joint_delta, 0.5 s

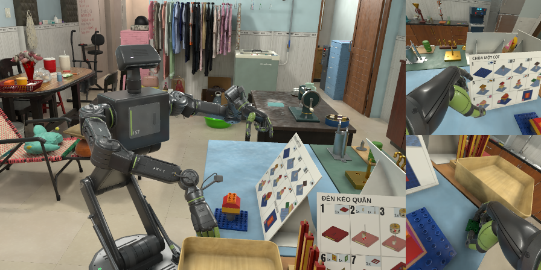R joints 85 21 -104 70 52 -55 97, 661 -98 0, 10 24 -97, 91 -41 -1, 15, tips 17 25 107, 19 67 108, 6 43 69, -10 40 61, -21 40 54. L joints 50 65 -23 126 49 -92 102, 499 315 247, 49 -41 -77, -64 -77 0, 54, tips 15 0 124, 15 -94 125, 6 -43 74, -10 -40 66, -22 -40 59. Torso joints 346. Base. Camera 1384 -833 739, -69 64 -33, 67 74 3

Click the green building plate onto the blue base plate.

R535528509546540512426485t501515494i502485493m500500497r500501497l500501497 L501500500500501499500500t500500500m500500499r500500500l501500499 B500500500
